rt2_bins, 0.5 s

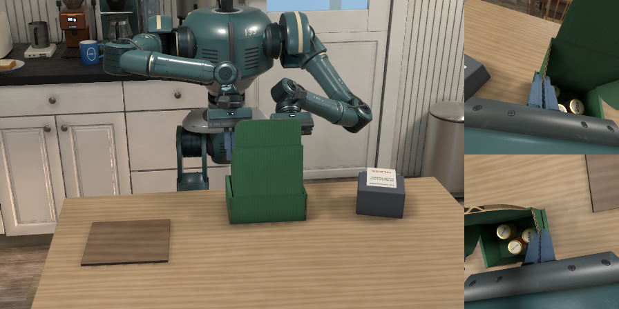R 543 -43 1025, 40 0 -92, -1 -100 0, 2. L 536 129 1017, 84 2 -55, 3 -100 1, 2. Base. Camera 1940 -184 1655, -91 9 -41, 11 99 -1

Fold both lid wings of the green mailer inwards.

0 108 129 108 131 62 122 254 110 127 107 126 60 135 255 128 128 128
